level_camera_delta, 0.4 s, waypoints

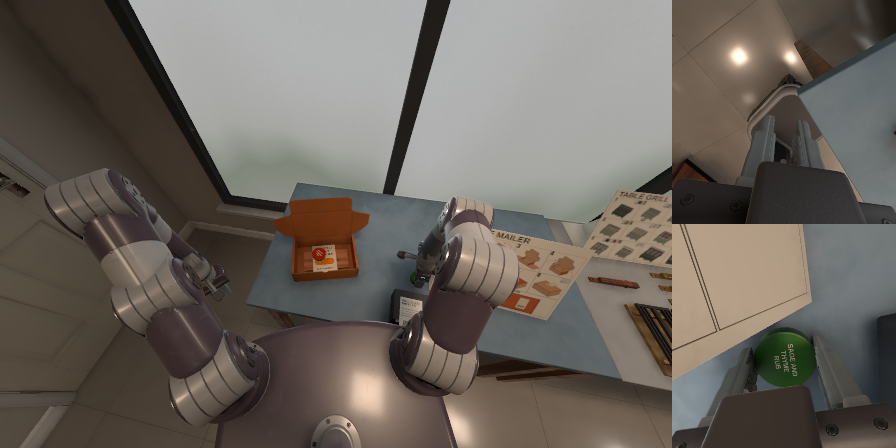R 338 860 376, 12 99 -1, -27 2 -96, 57. L -382 746 272, 5 100 -1, 80 -3 60, 20. Base. Camera 879, 0 80 60, 100 0 0

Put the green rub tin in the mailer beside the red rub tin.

R499470502491501483487 L500500500500500500500 B500500500
